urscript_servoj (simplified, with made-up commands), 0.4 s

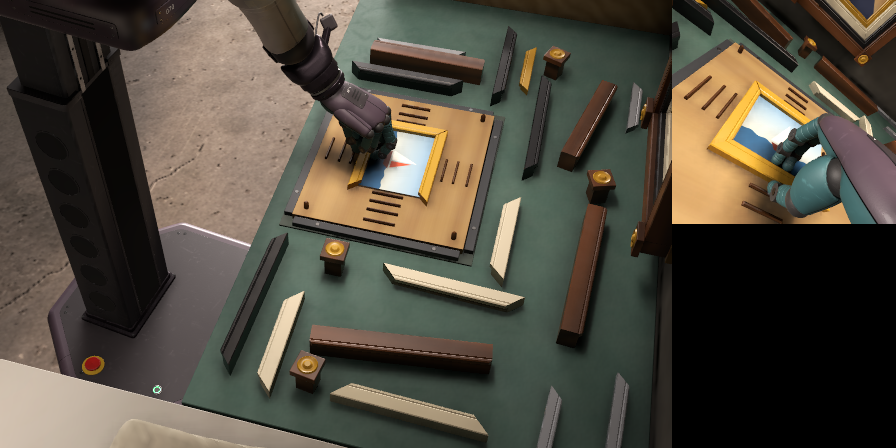R joints 31 75 33 126 12 -53 -46, 434 53 34, 4 1 -100, 100 8 4, 17, tips 15 30 124, 24 62 126, 7 62 125, -10 43 56, -22 42 51. Torso joints 852. Base. Camera 783 -933 1043, -25 61 -75, 92 38 0
servoj([0.5496, 1.3019, 0.5771, 2.1997, 0.2055, -0.9292, -0.8027])
rq_move(210)
set_thumb([0.015, 0.030, 0.124])
set_index([0.024, 0.062, 0.126])
set_middle([0.007, 0.062, 0.125])
set_ring([-0.010, 0.043, 0.056])
set_little([-0.022, 0.042, 0.051])
set_torso([0.852])
set_base([0.000, 0.000, 0.0000])

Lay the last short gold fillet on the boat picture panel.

servoj([0.5101, 1.2070, 0.6276, 2.2300, 0.3159, -0.9031, -0.8106])
rq_move(178)
set_thumb([0.015, 0.024, 0.124])
set_index([0.024, 0.069, 0.126])
set_middle([0.007, 0.068, 0.125])
set_ring([-0.010, 0.041, 0.063])
set_little([-0.022, 0.040, 0.055])
set_base([0.000, 0.000, 0.0001])
